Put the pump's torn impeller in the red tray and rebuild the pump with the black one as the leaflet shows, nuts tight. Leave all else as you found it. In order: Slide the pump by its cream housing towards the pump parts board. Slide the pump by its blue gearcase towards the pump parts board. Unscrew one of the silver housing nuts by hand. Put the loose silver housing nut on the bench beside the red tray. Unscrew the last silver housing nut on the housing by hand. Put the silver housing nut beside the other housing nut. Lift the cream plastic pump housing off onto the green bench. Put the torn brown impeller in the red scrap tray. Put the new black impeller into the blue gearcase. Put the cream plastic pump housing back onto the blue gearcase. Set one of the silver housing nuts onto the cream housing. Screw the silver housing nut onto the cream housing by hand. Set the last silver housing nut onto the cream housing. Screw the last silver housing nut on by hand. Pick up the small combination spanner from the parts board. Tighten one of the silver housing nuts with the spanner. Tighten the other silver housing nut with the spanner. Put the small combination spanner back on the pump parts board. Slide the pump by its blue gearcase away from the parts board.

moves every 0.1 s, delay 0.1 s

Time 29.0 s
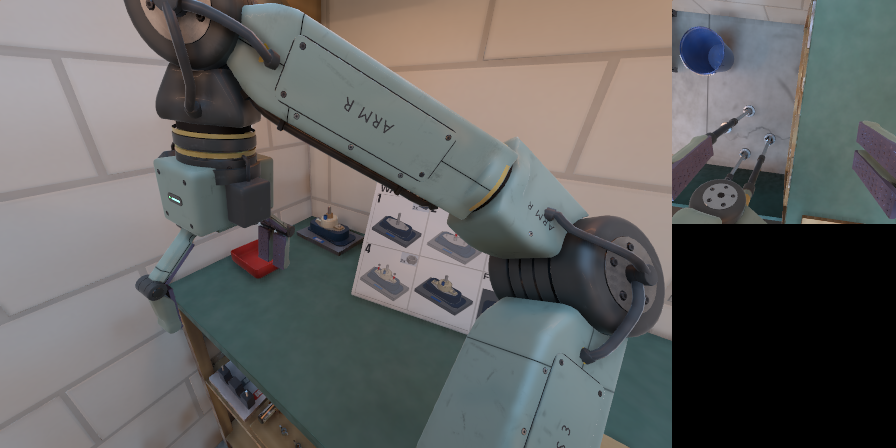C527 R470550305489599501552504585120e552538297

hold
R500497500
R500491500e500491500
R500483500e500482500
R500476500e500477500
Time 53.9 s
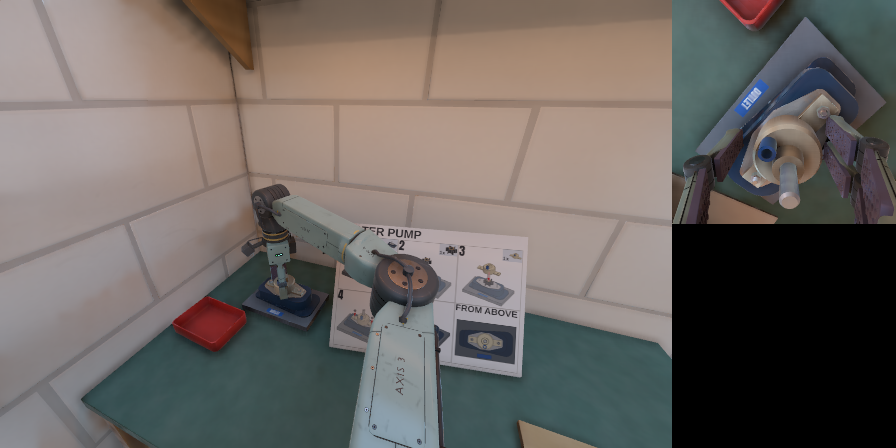C527 R459617390500600501469499595077e523570328

R471499489
R480499495
R493500501
R520500510
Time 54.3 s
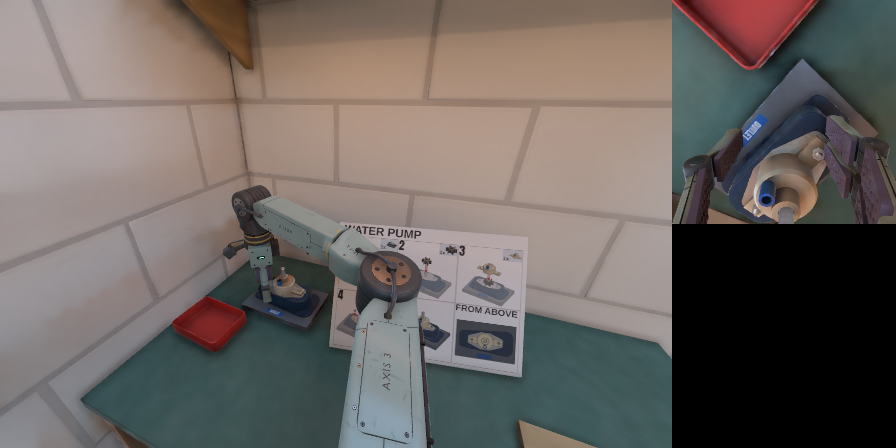C527 R450617387500600500468500595076e518570330

R540500514
R535500509
R512500499
R490500493
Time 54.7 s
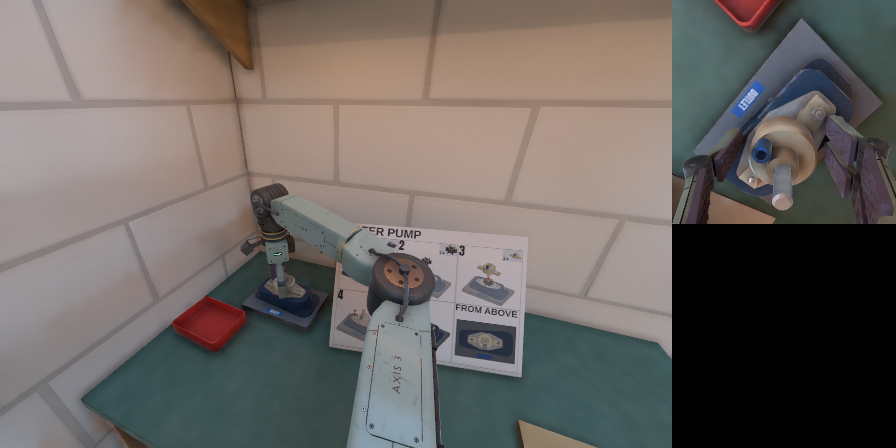C527 R461617391499600500468500595076e525570328

R478500492
R470500490e484504505
R471500489
R481500495
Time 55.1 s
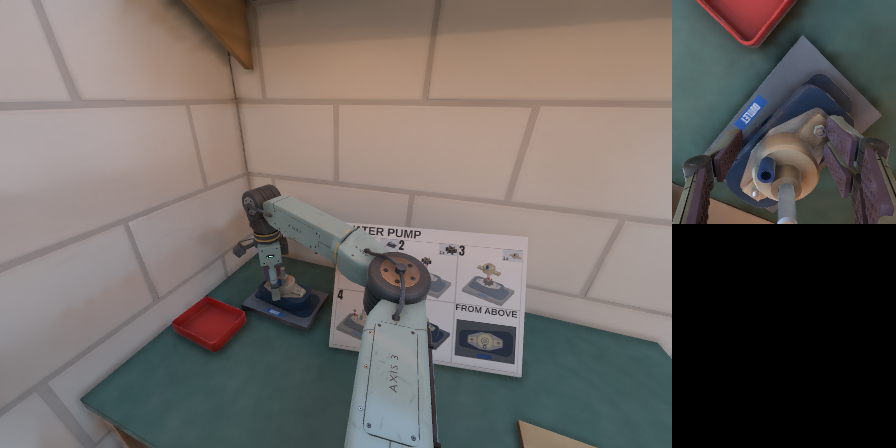C527 R453617388500600501469499595077e520571329

R490500500
hold
hold
hold
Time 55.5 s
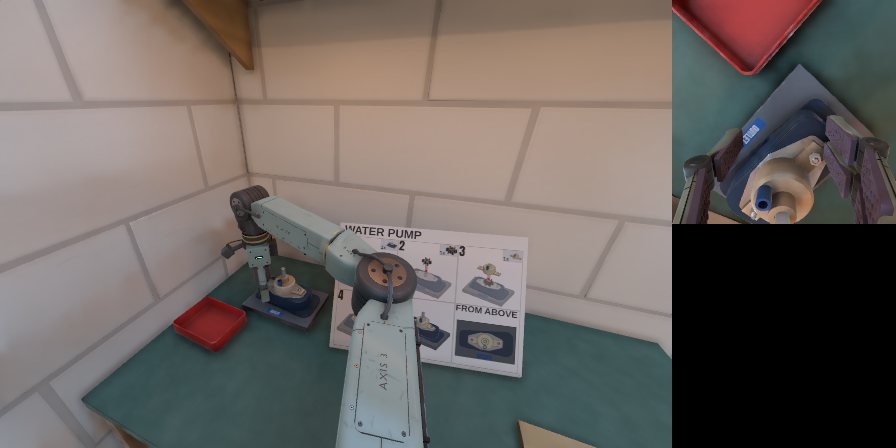C527 R450617387500600500468500595076e518571330

hold
R522500507
R540500513
R535500509
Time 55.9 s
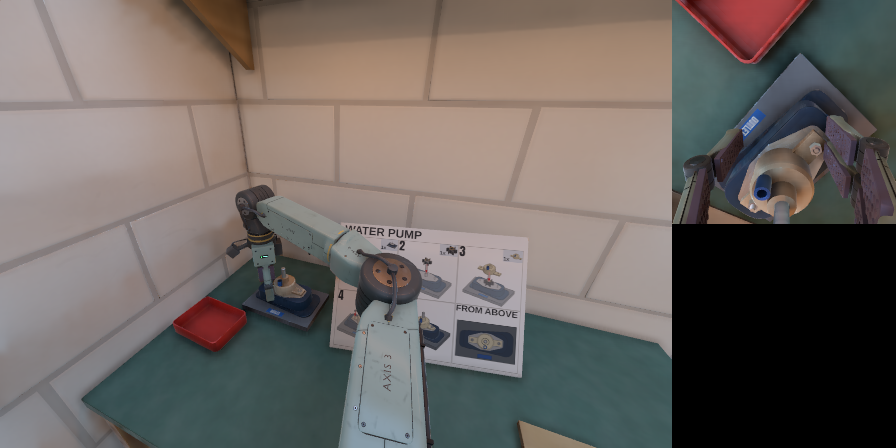C527 R455617389500600500468500595076e520571330

R513500500
R490500493
R478500491
R470500489
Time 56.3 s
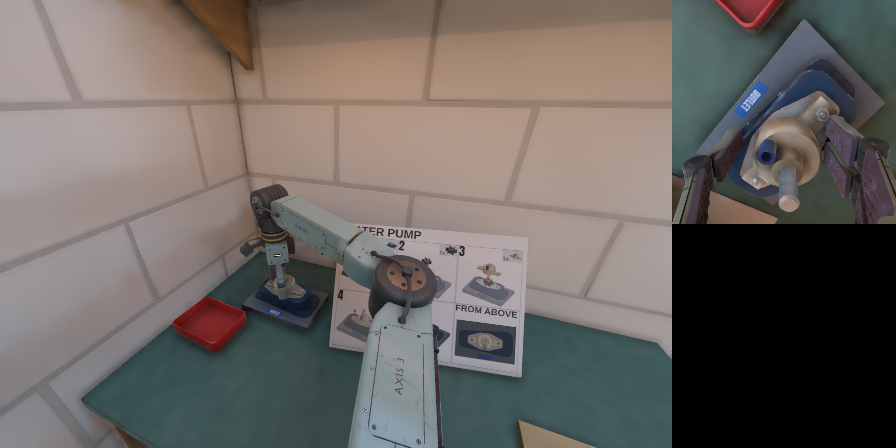C527 R459617390500600501469499595077e525571328

R472500489
R481499495
R494499501
R520499510
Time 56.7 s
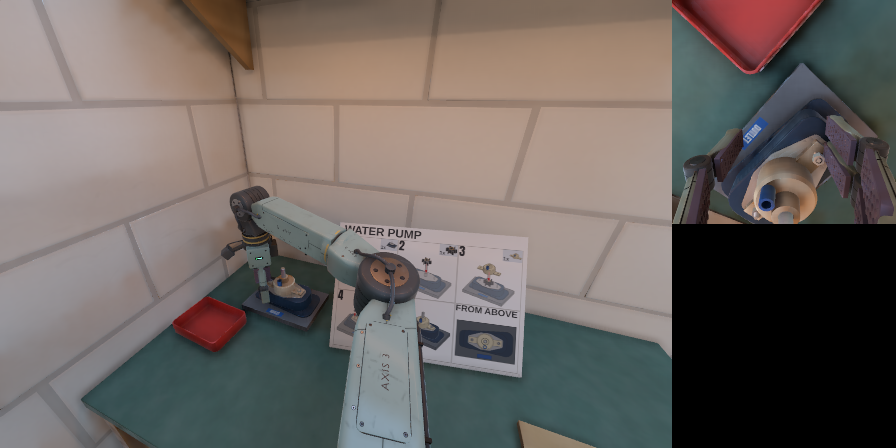C527 R450617387500600500468500595076e519571330

R540500514
R534500509
R513500500
R495500495
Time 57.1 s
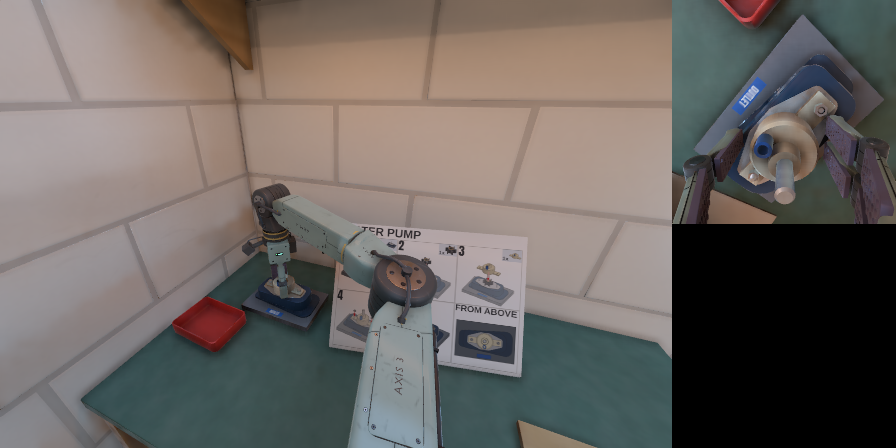C527 R461617391499600500468500595076e524571328

R489501495
R486500495
R486500495
R491500498
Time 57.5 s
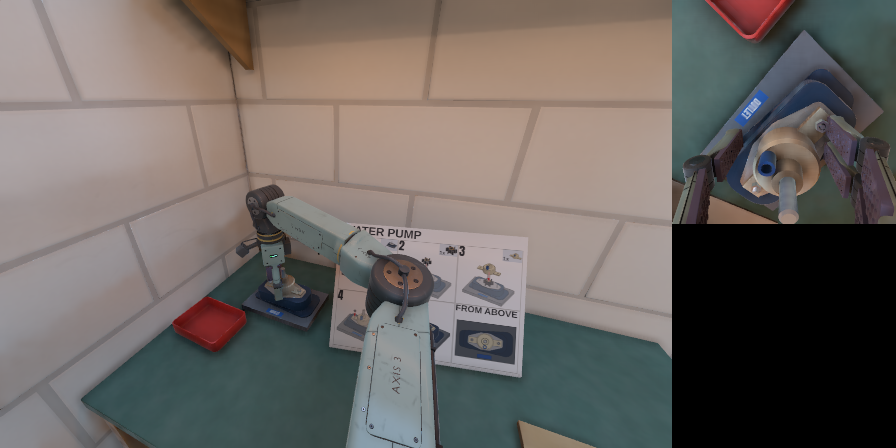C527 R457617389500600500468500595076e524571328

R494500502
R493500501
R490500498
R492500497
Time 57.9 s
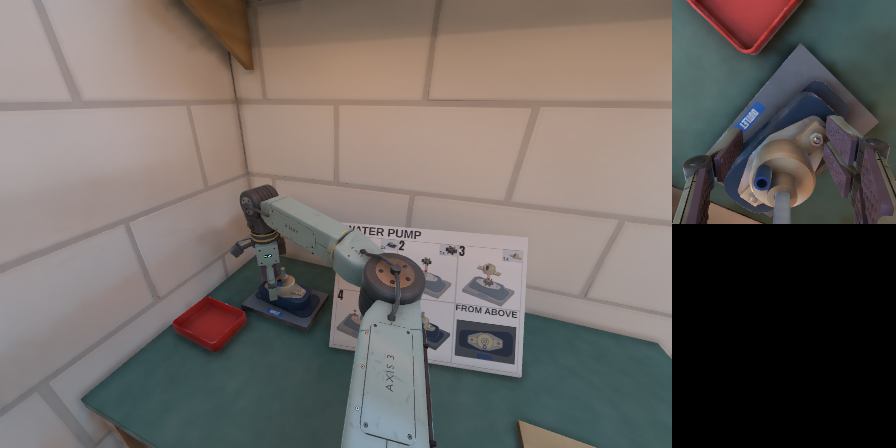C527 R453617389500600500468500595076e520571329

hold
hold
hold
R498496507
R496494514500500500460
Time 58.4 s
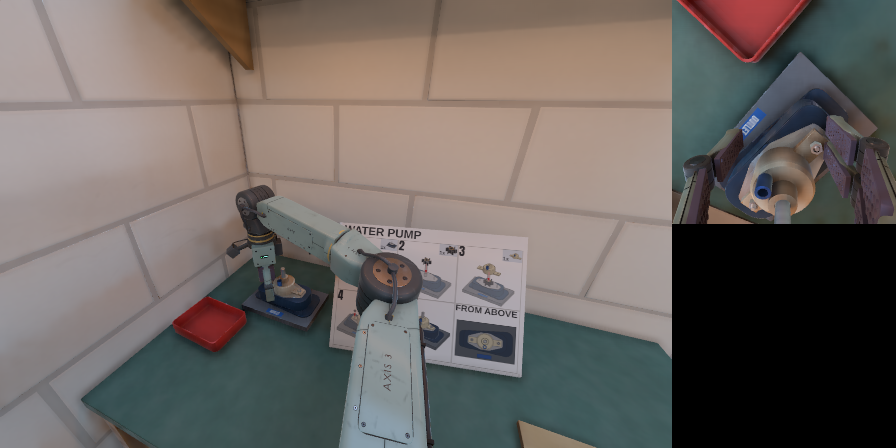C527 R452617389500600500468500595076e519571330

R495495518500500500460
R495499516500500500460
R497500510500500500460
R499500504501500500460
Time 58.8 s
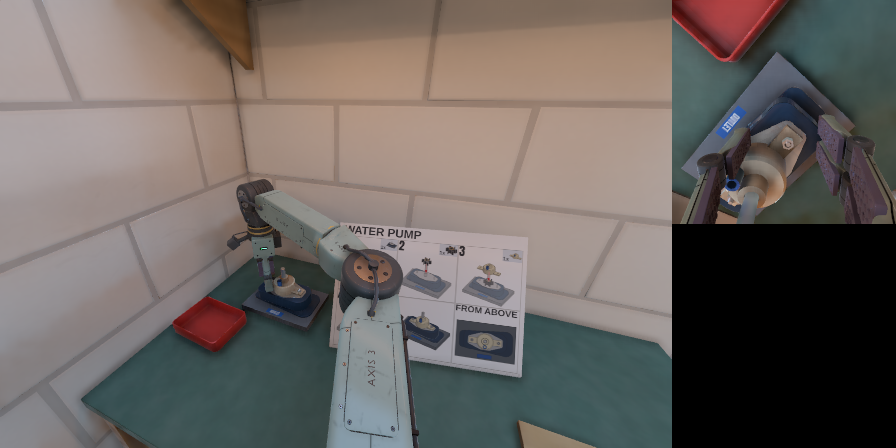C527 R450616395500600499468501595054e512570331

R500500501501500500463
hold
R500500500500498500500
R500500500500496500500
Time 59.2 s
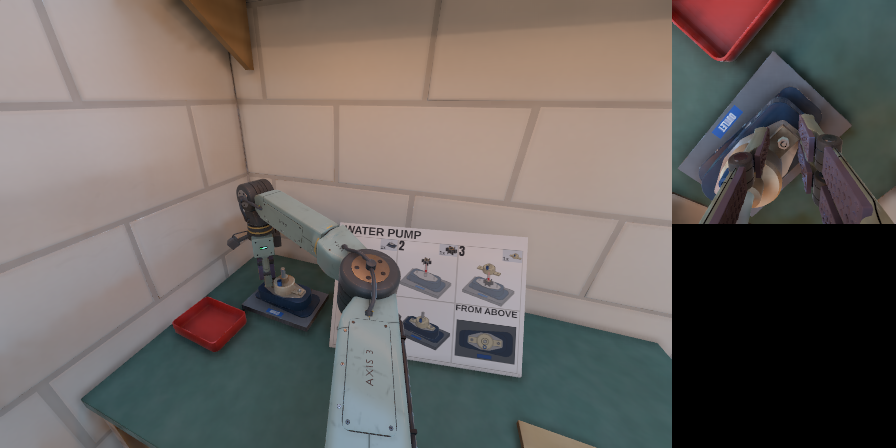C527 R450616396500600500468500595023e512570331

R500500500500495500500
R500500500500496500500
R500500499500497500500
hold
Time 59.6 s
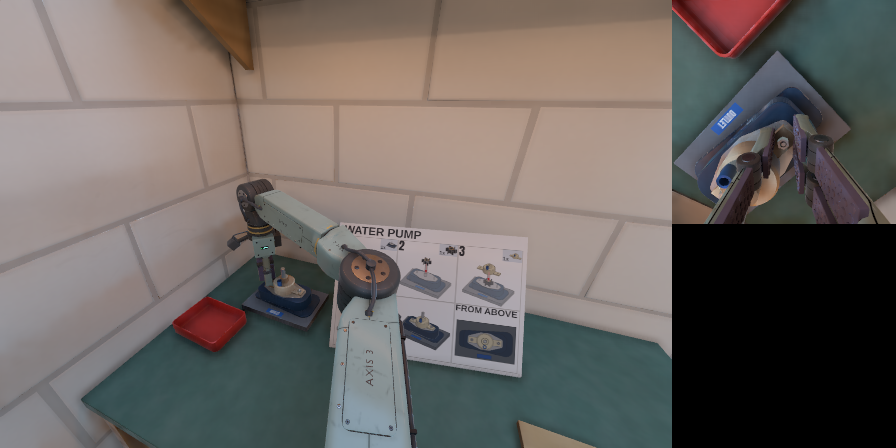C527 R450616395500600500462500592017e512570331

R500500500
R500500501500500500490
hold
hold
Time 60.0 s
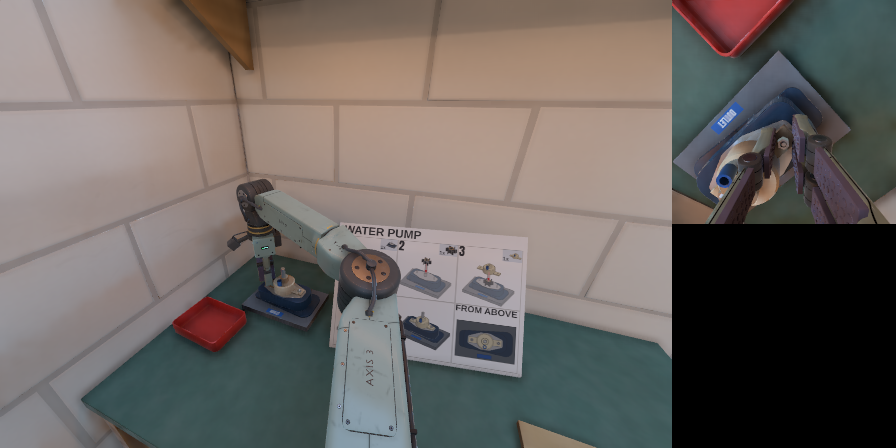C527 R450616395500600500461500592013e512570331

hold
hold
R500500500500500500496
hold
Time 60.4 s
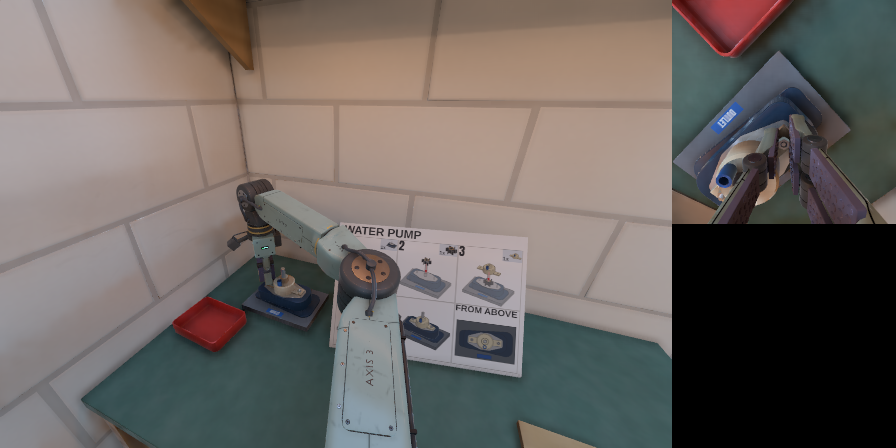C527 R450616395500600500461500592009e512570331

hold
R500499500
R500498500
R499496499
R499496499
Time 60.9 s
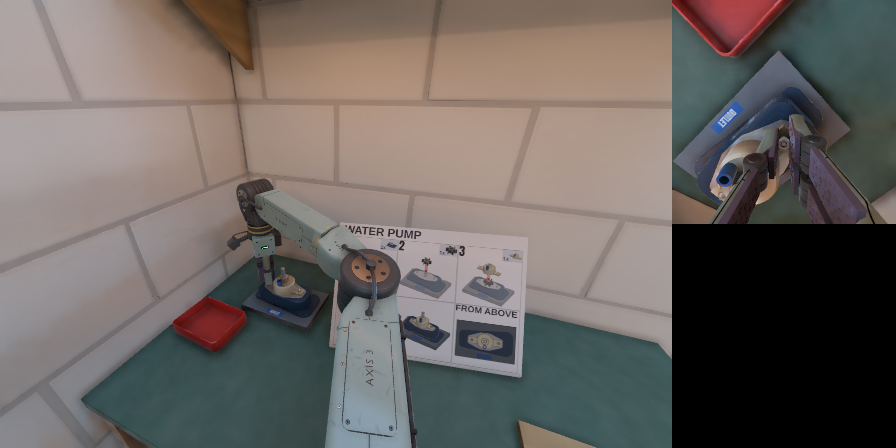C527 R450615395500600500461500592009e512570331

R500497500
hold
hold
hold
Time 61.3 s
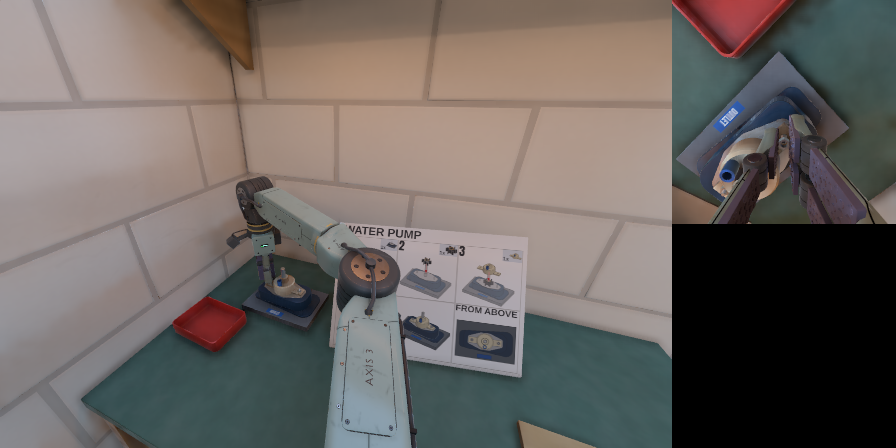C527 R450614395500600500461500592009e511569331

R500492500
R500484500
R500478499
R500478498
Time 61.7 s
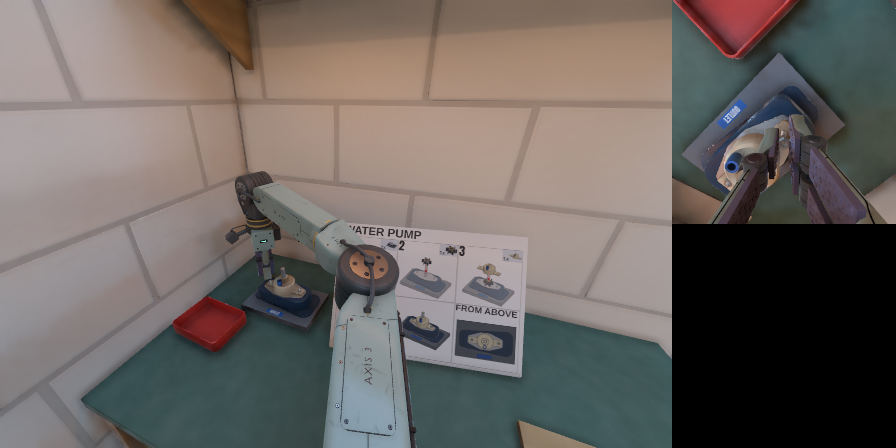C527 R450610395500600500461500592009e511568331

R500480493
R499486485
R499498471
R498511459
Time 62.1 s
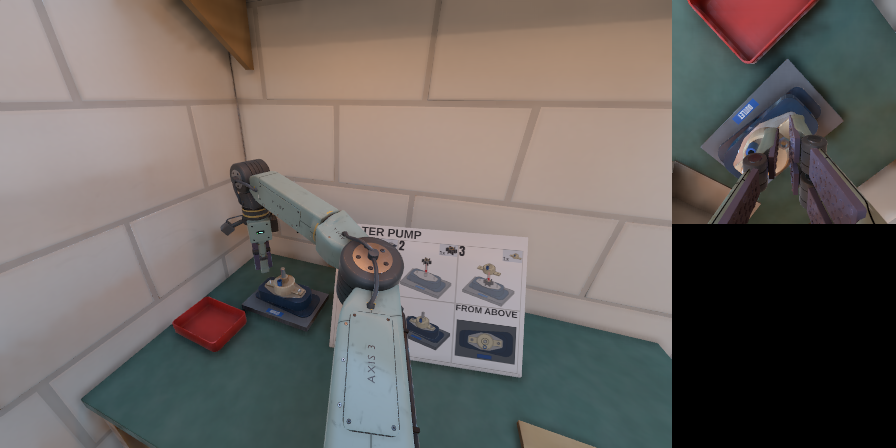C527 R450603389500600501461499592009e514564329

R499524452
R499532453
R498538460
R498539471
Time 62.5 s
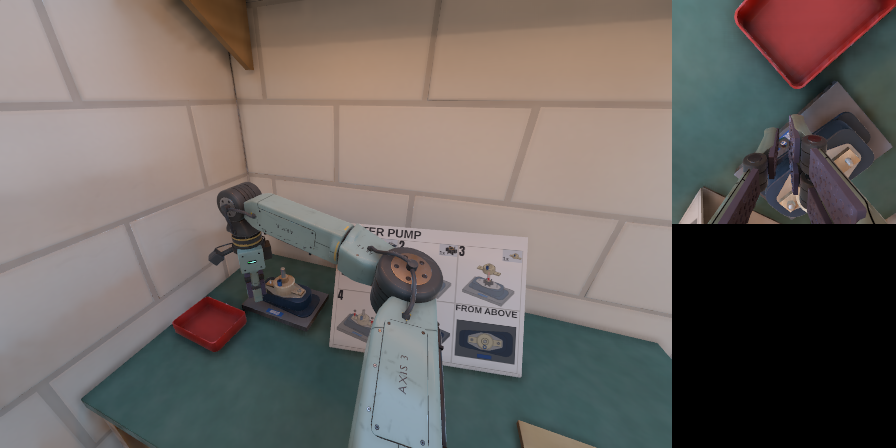C527 R449613372500600501461499592009e525567327

R499539484
R500537494e504521502
R500529500e502519502
R500519501
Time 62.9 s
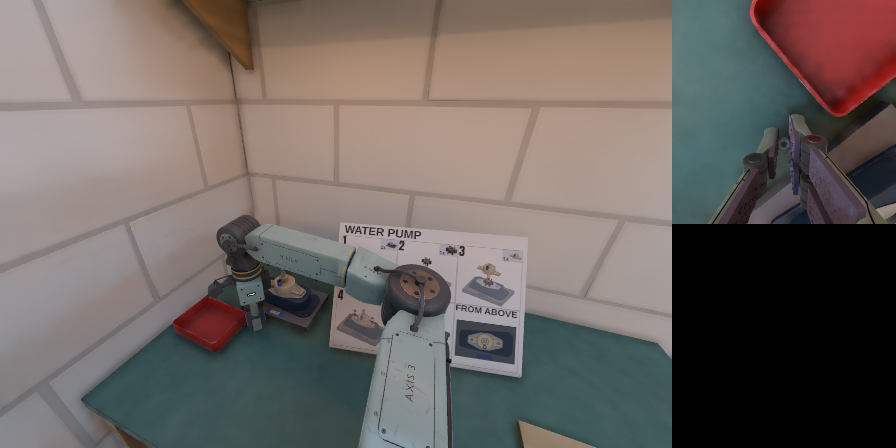C527 R449629366500600500461500592009e530575327

R500510500
hold
hold
hold
R500500500500500500513
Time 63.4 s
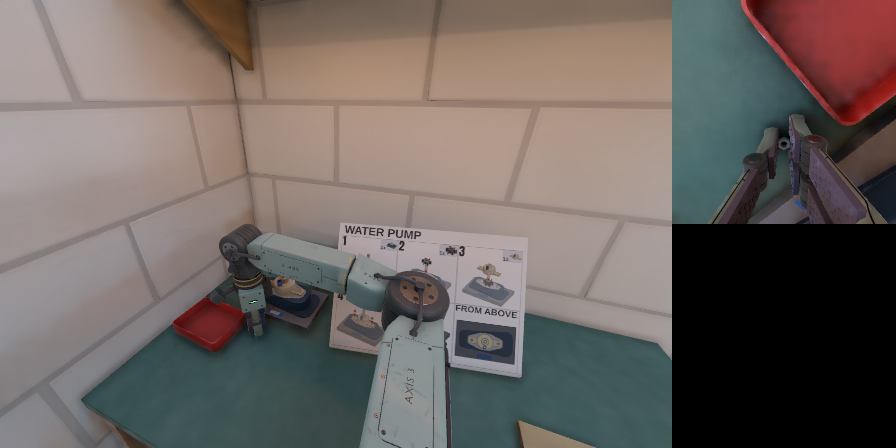C527 R449633366500600500461500592009e530579327

hold
hold
hold
hold
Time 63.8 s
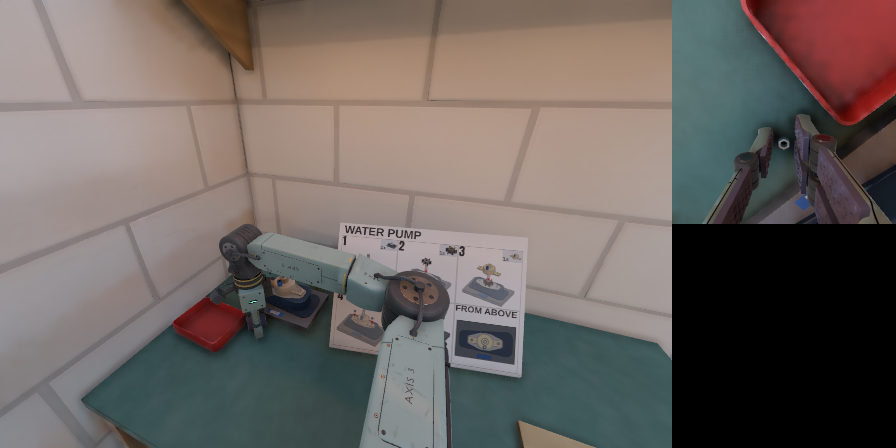C527 R449633366500600500461500592022e530579327

hold
R500494500
R500485500
R500477500
R501474500
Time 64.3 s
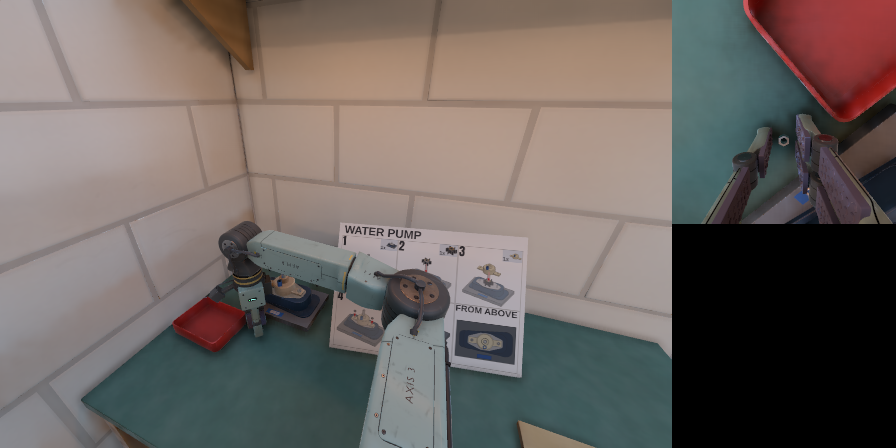C527 R449629366500600500461500592022e530576327

R502467502500505500540
R504460507500512500540
R507453513500523499540
R511453520500534499540
